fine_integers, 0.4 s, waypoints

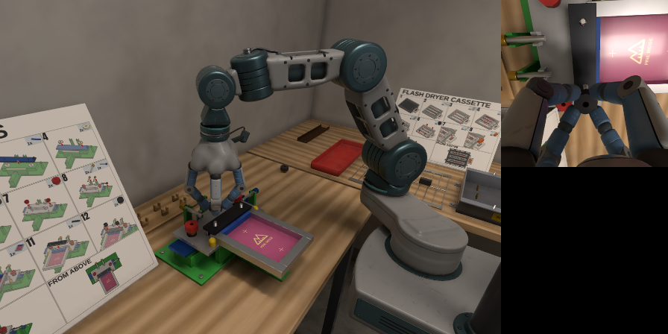R 475 224 158, 0 -1 -100, -67 74 -1, 24, tips 0 -20 157, 22 0 157, 0 23 157, -21 0 157. Base. Camera 78 683 551, 50 -75 -44, -82 -57 5
47508,22375,15837,11317,-29303,104,2398,0,-2006,15715,2226,0,15675,0,2291,15707,-2076,0,15695,0,0,0

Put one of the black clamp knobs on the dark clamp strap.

47508,22375,15037,11251,-29261,0,926,0,-970,15208,647,0,14944,0,574,14861,-399,0,14817,8,4,5
